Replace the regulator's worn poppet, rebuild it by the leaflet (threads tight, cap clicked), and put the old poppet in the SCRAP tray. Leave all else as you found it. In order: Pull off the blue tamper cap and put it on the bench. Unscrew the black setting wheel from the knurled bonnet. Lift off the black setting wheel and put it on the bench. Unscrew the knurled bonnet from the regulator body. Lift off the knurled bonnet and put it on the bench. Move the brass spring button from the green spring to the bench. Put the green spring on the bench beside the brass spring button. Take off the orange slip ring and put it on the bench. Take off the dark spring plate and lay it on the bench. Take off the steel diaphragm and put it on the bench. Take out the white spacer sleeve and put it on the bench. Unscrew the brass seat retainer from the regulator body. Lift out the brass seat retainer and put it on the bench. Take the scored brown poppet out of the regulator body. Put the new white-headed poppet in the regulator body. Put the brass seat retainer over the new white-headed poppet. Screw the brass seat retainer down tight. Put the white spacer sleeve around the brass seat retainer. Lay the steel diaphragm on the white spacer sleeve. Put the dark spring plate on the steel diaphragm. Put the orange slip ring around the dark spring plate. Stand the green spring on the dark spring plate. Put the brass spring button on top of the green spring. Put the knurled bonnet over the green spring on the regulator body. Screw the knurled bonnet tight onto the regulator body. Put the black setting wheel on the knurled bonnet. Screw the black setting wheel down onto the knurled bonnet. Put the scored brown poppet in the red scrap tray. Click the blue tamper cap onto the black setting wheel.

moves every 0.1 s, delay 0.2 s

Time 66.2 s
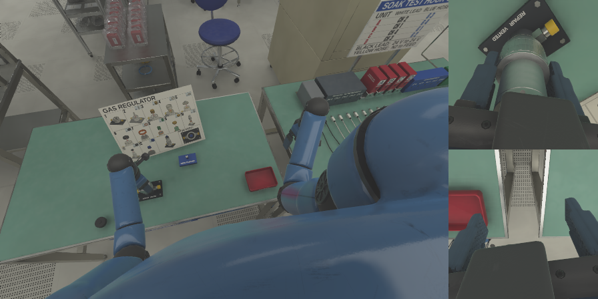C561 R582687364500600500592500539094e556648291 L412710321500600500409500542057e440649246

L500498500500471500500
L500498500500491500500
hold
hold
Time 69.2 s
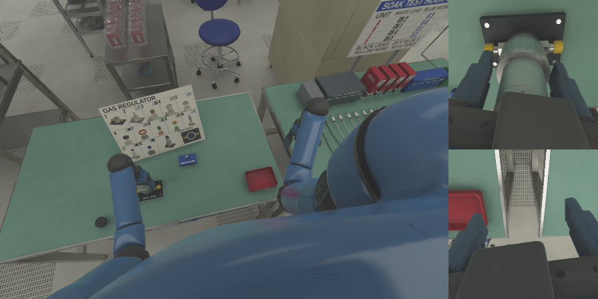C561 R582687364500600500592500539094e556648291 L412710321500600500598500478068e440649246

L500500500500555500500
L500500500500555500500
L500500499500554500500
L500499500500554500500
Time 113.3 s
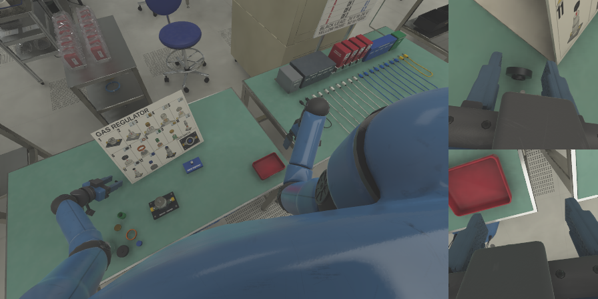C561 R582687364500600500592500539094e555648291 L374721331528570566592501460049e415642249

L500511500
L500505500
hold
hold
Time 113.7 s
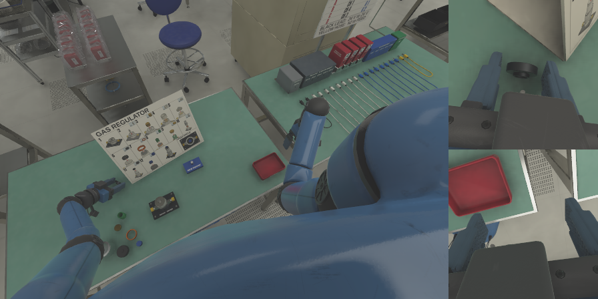C561 R582687364500600500592500539094e556648291 L374725331528570566592501460049e411640252

L500500499500500500460
L500500499500500500460
L500500500500500500460
L500500500500500500460
hold
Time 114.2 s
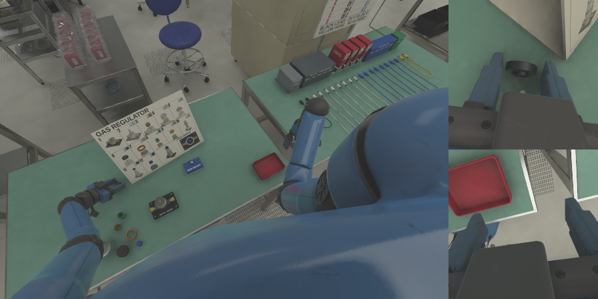C561 R582687364500600500592500539094e556648291 L374725331528570566592501460035e411640252

hold
L500499500499500500500
L499496499494496502500
L499492498489492504500
L501489496487490505500
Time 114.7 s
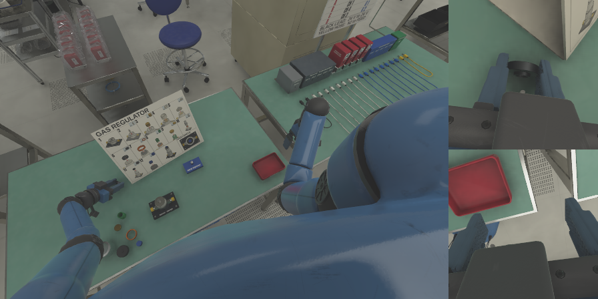C561 R582687364500600500592500539094e556648291 L374725330527571565592500461035e414641251

L505489492486490505500
L510493488486490504500
L514497484486489503500
L516499482486489502500
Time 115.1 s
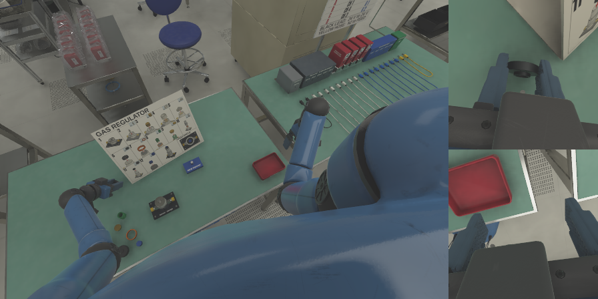C561 R582687364500600500592500539094e555648291 L375721328513585552597501475035e425647246

L517501481486490502500
L518501481486490501500
L518501481486490500500
L518501481485490500500
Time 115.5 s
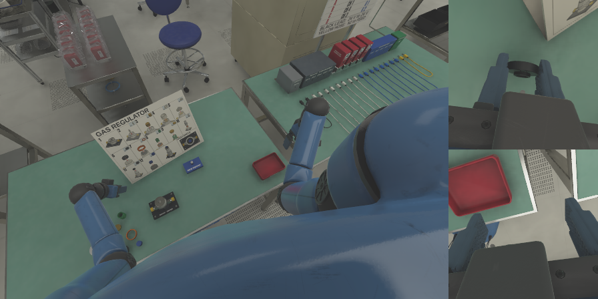C561 R582687364500600500592500539094e556648291 L383720320502594533600501491035e434649241

L519501481485490500500
L519500481485490499500
L518500481485490499500
L517501482486490498500
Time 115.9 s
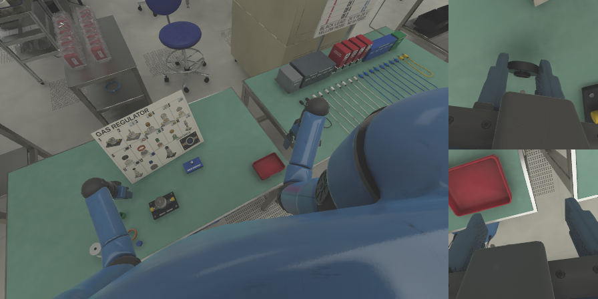C561 R582687364500600500592500539094e555648291 L391721311499599512600501507035e437650240

L517502483486490497500
L515503486486490497500
L512503488486490496500
L508504491486490495500
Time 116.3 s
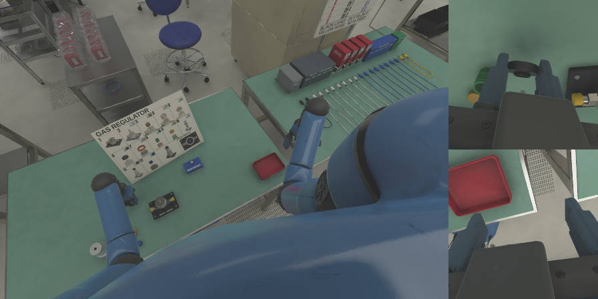C561 R582687364500600500592500539094e555648291 L398721303502599490597501522035e437649242

L504505495487491495500
L502503498492494497500
hold
hold
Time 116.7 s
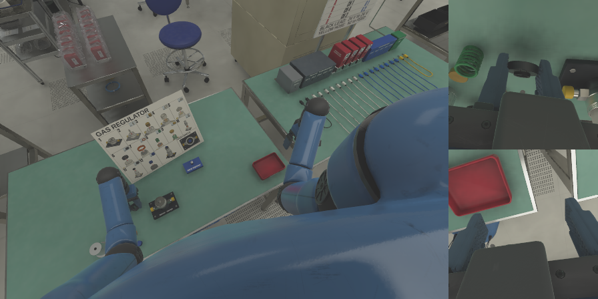C561 R582687364500600500592500539094e556648291 L402723300511595471593500536035e433647250

hold
hold
hold
L499504500
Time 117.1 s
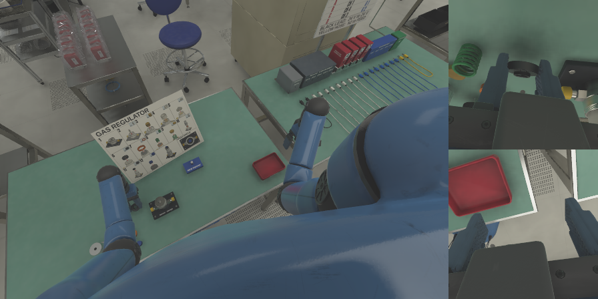C561 R582687364500600500592500539094e555648291 L402723300511595471593500537035e433647250

L499508500
L499508500
L500506500500500500514
hold
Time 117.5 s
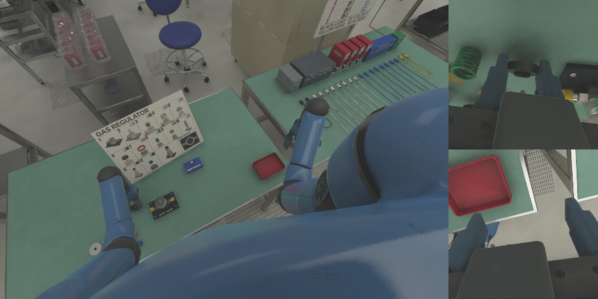C561 R582687364500600500592500539094e556648291 L402726300511595471593500537035e433647251

hold
hold
hold
L500500500
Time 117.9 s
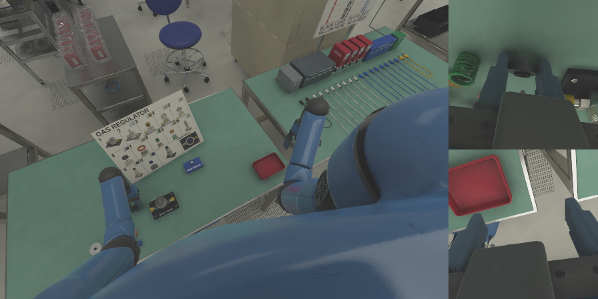C561 R582687364500600500592500539094e555648291 L401727300511595471593500537040e432647251

L500498500
L499485501504502501500
L499470502508504503500
L500459501510505504500
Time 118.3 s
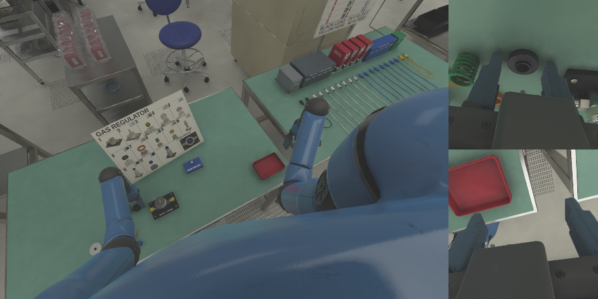C561 R582687364500600500592500539094e556648291 L402726300511595471593500536049e434647249

L501452502510505503500
L510457506510505503500
L520468510509505503500
L524483512509505502500
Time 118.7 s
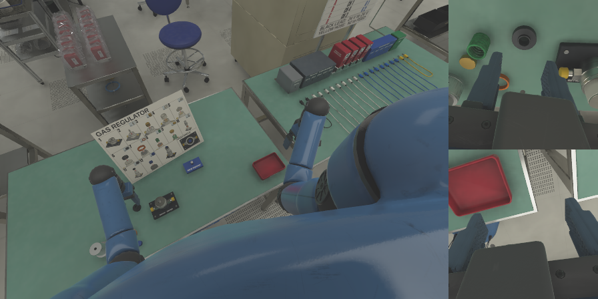C561 R582687364500600500592500539094e555648292 L402707302504599486596500529049e439650240

L522494512509505502500
L513499507506503501500
L504500502
hold
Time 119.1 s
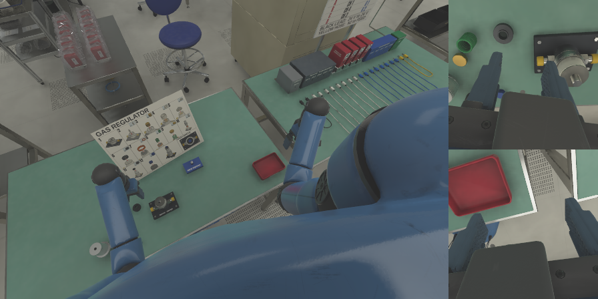C561 R582687364500600500592500539094e555648291 L411701306499600499597501522049e443651234

hold
hold
hold
B499495505
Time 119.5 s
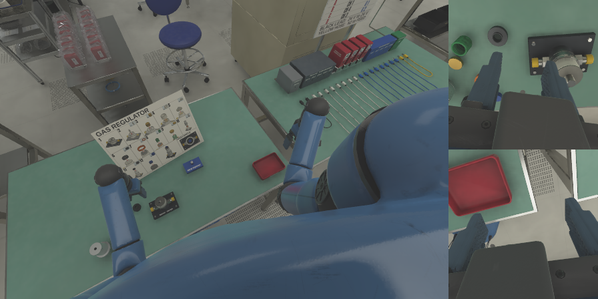C561 R582687364500600500592500539094e556648291 L411701307500600500597500522049e444651234

B496487513
B494477521
B492470528
B491463534
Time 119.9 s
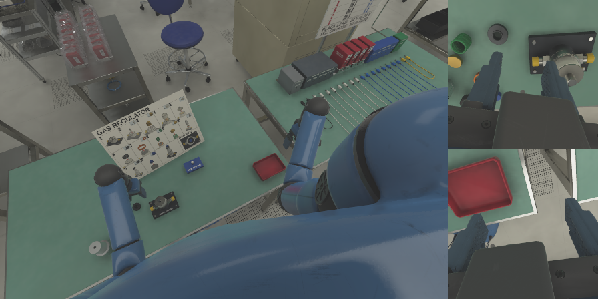C561 R582687364500600500592500539094e558648292 L412701307500600500597500522049e447651234

B490459537
B489458539
B489459539
B490461537
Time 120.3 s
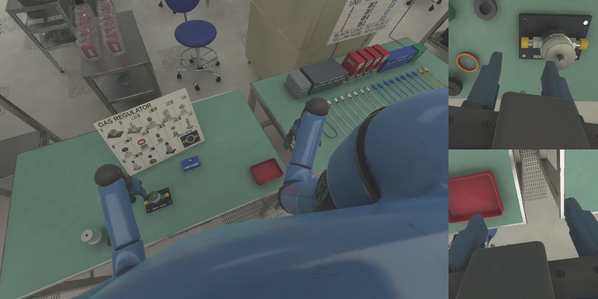C561 R581687364500600500592500539094e556648292 L411701307500600500597500522049e445651234

B492466532
B493473526
B495481518
B497491509
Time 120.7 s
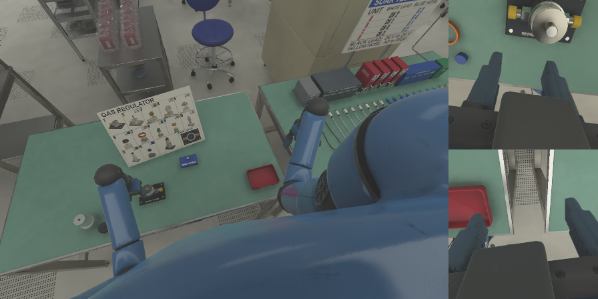C561 R581687364500600500592500539094e556648292 L411701307500600500597500522049e444651234

hold
hold
hold
hold
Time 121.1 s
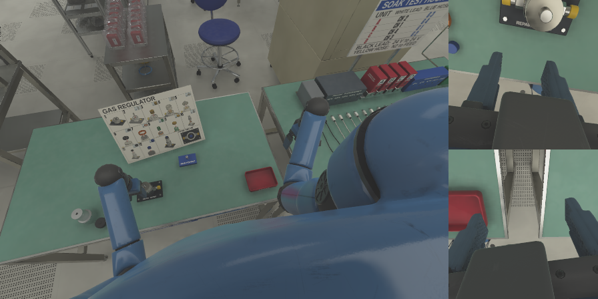C561 R581688364500600500592500539094e555648291 L411701307500600500597500522049e443651234

hold
L502499502500500500477
L502499509
L502500517
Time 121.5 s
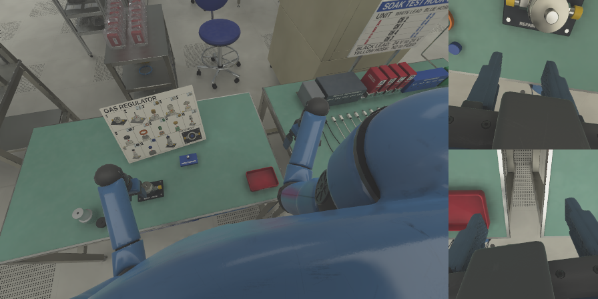C561 R581687364500600500592500539094e555648291 L411701307500600500598500522049e443651234

L503501528
L504502533
L504508525
L503515512
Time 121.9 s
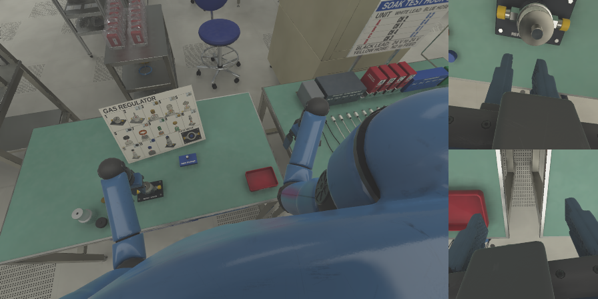C561 R582687364500600500592500539094e556648292 L413701316500600500597500522026e441650244

L502517503
L500514500
L499508499
hold
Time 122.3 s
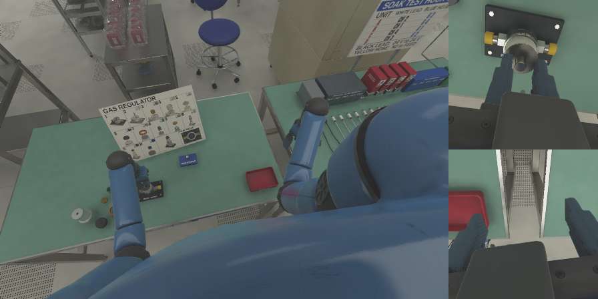C561 R581687364500600500592500539094e555648291 L413708321500600500597500522026e440649246

L500500500
hold
hold
L499500499500500501500
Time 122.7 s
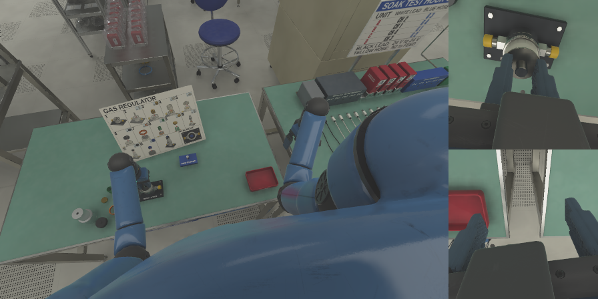C561 R582687364500600500592500539094e556648291 L414709321500600500597500522026e440649246

L498500499500500501474
L498500499
hold
hold
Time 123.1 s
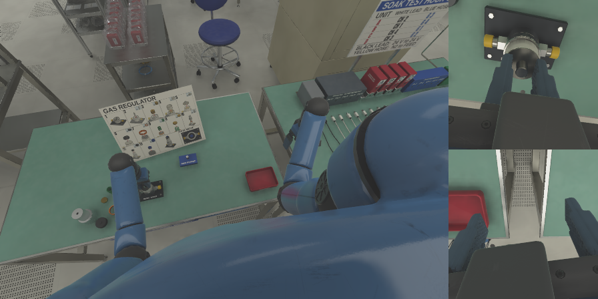C561 R582687364500600500592500539094e555648291 L413709321499600500597501522026e440649246

hold
hold
L500498500
L500493499
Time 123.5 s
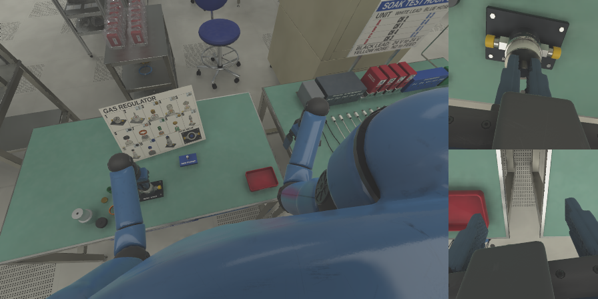C561 R582687364500600500592500539094e555648291 L413709321499600500597501522012e440649246

L498487497
L492486490
L486488481
L480498473
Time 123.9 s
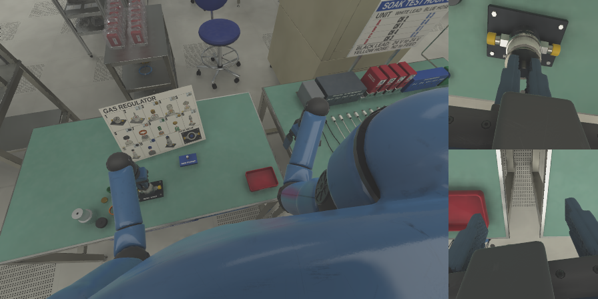C561 R582687364500600500592500539094e556648291 L412705320499600500598501522012e440649244

L477510468
L475522467
L476529469
L481532475
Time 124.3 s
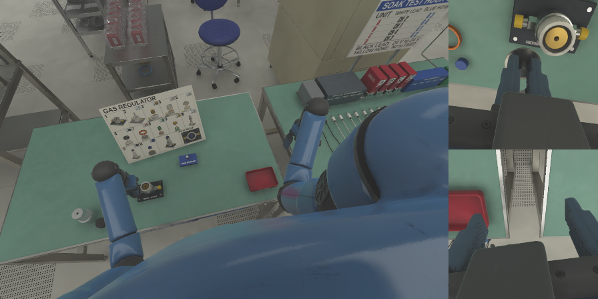C561 R582687364500600500592500539094e555648291 L403707308500600500598500522012e441651236

L487530482
L493523491
L498514497
L500506500
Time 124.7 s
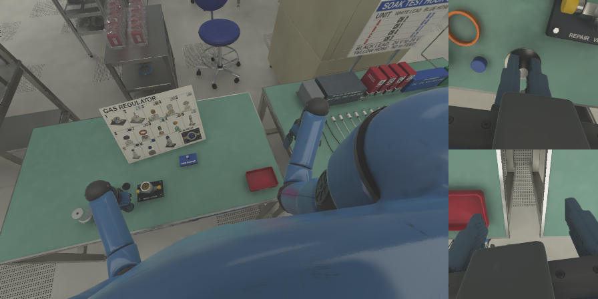C561 R582687364500600500592500539094e556648291 L395721298500600500597500522012e442651233

hold
hold
hold
hold
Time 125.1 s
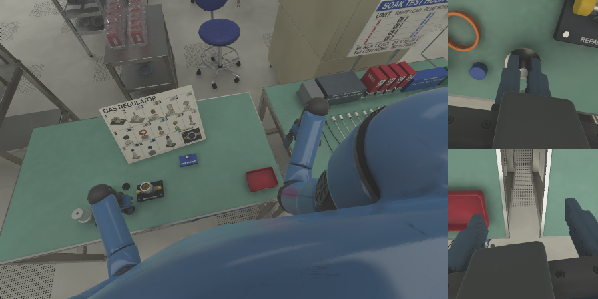C561 R582687364500600500592500539094e556648291 L395723298499600500597501522012e441651233

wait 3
L499504499
L499509499
L500509500
L500506500501500500540
L500503500500500500540
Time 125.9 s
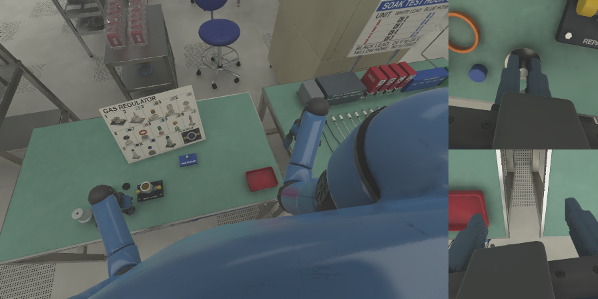C561 R582687364500600500592500539094e555648291 L395725298499600500597501522012e441651234

L500501500500500500540
L500499500500500500540
hold
hold
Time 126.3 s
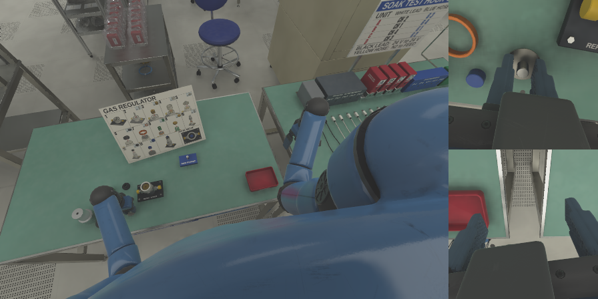C561 R582687364500600500592500539094e556648291 L395727298499600500597500522038e441651234

L500500500
hold
L500499500
L500493500
L502485501
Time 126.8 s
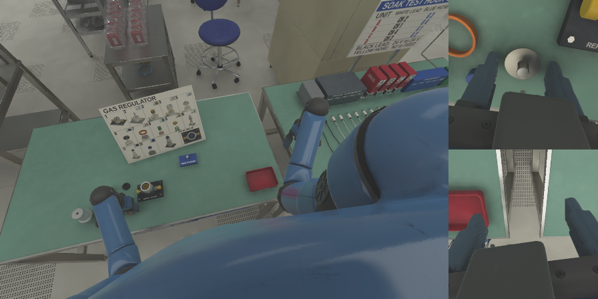C561 R582687364500600500592500539094e556648291 L395727298500600500597500522056e441651234

L507473508
L512464516
L519463525
L524468531
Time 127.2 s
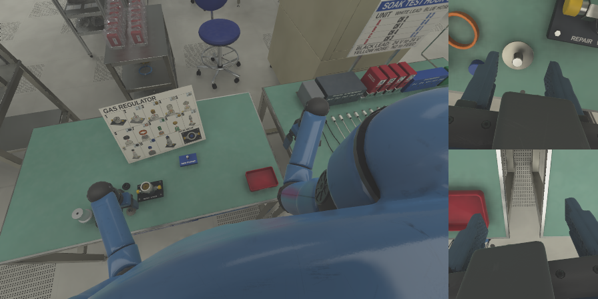C561 R582687364500600500592500539094e556648291 L398715301499600500597501522056e442651234

L525480534
L525491533500500499500
L521499527
L515504520
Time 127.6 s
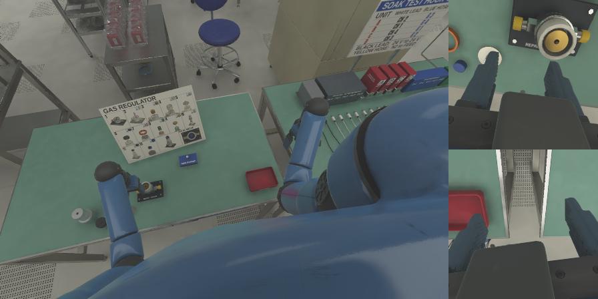C561 R582687364500600500592500539094e555648291 L409706315499600500597501522056e440650242

L508511510
L502517503
L500517500
L500512500
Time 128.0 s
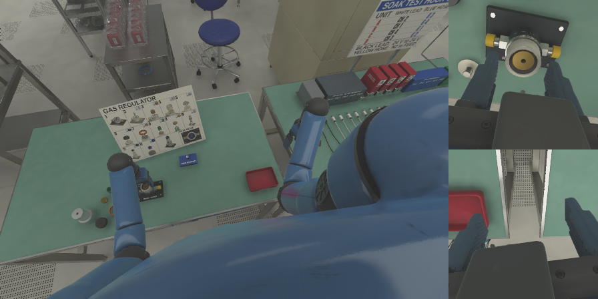C561 R582687364500600500592500539094e555648291 L413711321500600500597500522056e440649246

L500506500
hold
hold
L500500500500500500460
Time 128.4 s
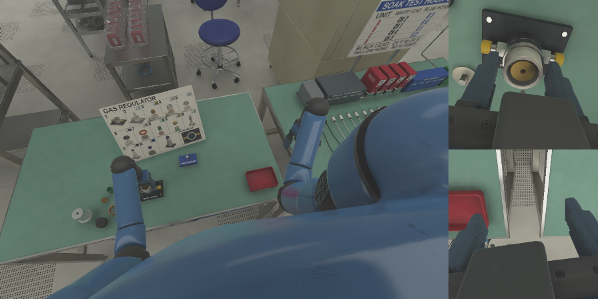C561 R582687364500600500592500539094e555648291 L413714321500600500597500522056e440649246

L500500499500500500460
L500499500500500500460
hold
L500500500500500500460
L500500500500500500490
L500499500500500500490
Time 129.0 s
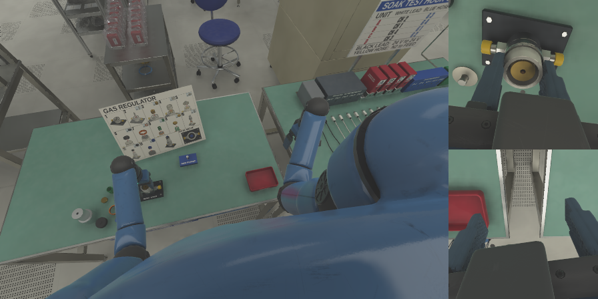C561 R582687364500600500592500539094e556648291 L413714321500600500597500522043e440649246

L500494500500500500490
L500487500
L500481499
L499478501
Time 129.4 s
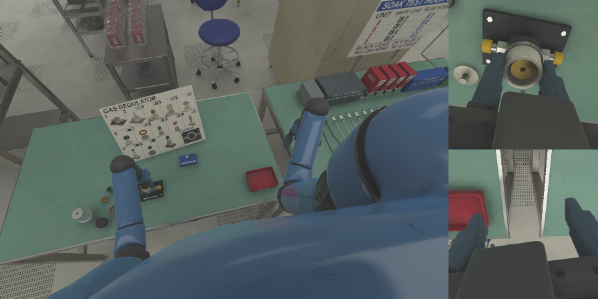C561 R582687364500600500592500539094e556648291 L413711321500600500597500522043e440649246

L493482507
L486489514
L478499521
L472507528
